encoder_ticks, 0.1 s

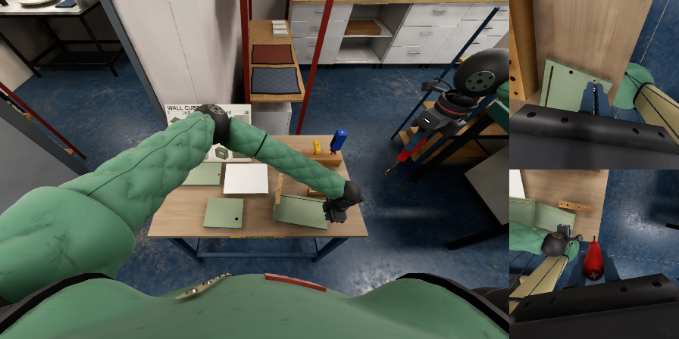R joints 96 88 -97 133 90 -89 24, 513 -464 438, -1 1 -100, 35 -94 -1, 27. L joints 71 -8 -117 92 68 -68 18, 450 -319 57, 0 0 -100, -100 3 0, 4. Torso joints 889. Base. Head 0 54. Camera 134 -10 857, 58 0 -82, 0 -100 -1
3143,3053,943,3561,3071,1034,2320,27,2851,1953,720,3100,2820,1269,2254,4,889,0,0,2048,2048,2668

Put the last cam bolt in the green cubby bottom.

3144,3052,943,3561,3071,1033,2320,0,2848,1954,718,3098,2817,1271,2253,0,889,0,0,2048,2048,2667
